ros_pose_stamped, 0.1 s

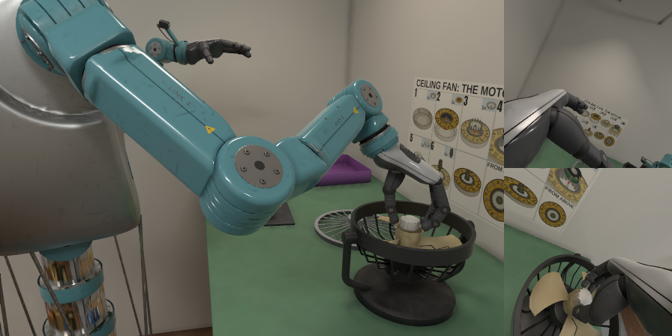R 511 -440 151, 0 0 -100, 57 -82 0, 35, tips 16 22 125, 24 72 125, 6 72 125. L 460 97 431, 10 -96 -26, -98 -5 -19, 96, tips 15 12 123, 21 -106 124, 4 -106 125. Base. Camera -30 -788 431, 51 81 -30, 84 -54 -2
right_pose: {position: {x: 0.5113, y: -0.4401, z: 0.1513}, orientation: {x: -0.954, y: -0.299, z: -0.002, w: 0.001}}
right_gripper: {position: 0.0353}
right_thumb: {thumb_x: 0.0155, thumb_y: 0.0217, thumb_z: 0.1247}
right_index: {index_x: 0.0242, index_y: 0.0722, index_z: 0.1254}
right_middle: {middle_x: 0.0064, middle_y: 0.0718, middle_z: 0.1255}
left_pose: {position: {x: 0.4605, y: 0.0970, z: 0.4309}, orientation: {x: 0.533, y: -0.589, z: 0.489, w: 0.360}}
left_gripper: {position: 0.0960}
left_thumb: {thumb_x: 0.0151, thumb_y: 0.0119, thumb_z: 0.1231}
left_index: {index_x: 0.0212, index_y: -0.1056, index_z: 0.1243}
left_middle: {middle_x: 0.0041, middle_y: -0.1061, middle_z: 0.1253}
base: {forward: 0.0000, left: 0.0000, turn_left: 0.000}

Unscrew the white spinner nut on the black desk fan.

right_pose: {position: {x: 0.5110, y: -0.4404, z: 0.1504}, orientation: {x: -0.957, y: -0.289, z: 0.002, w: -0.001}}
right_gripper: {position: 0.0351}
right_thumb: {thumb_x: 0.0159, thumb_y: 0.0216, thumb_z: 0.1247}
right_index: {index_x: 0.0242, index_y: 0.0719, index_z: 0.1254}
right_middle: {middle_x: 0.0064, middle_y: 0.0719, middle_z: 0.1255}
left_pose: {position: {x: 0.4602, y: 0.0969, z: 0.4308}, orientation: {x: 0.533, y: -0.589, z: 0.489, w: 0.360}}
